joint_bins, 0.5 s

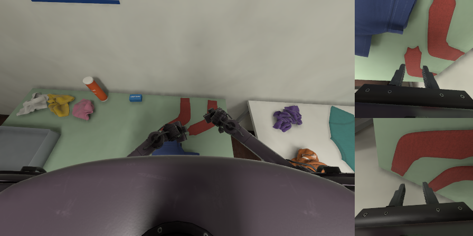R joints 4 39 -38 98 -4 -50 27, 522 -222 157, 61 -4 -79, -36 88 -32, 40. L joints -3 16 -44 102 -13 -58 -11, 390 -42 158, 36 -34 -87, 91 34 25, 40. Torso joints 941. Base. Head 0 62. Camera 118 -1 853, 47 0 -88, 0 -100 0

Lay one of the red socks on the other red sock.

157 90 164 73 106 136 155 93 144 83 164 85 84 138 140 93 128 128 128 128 128 128
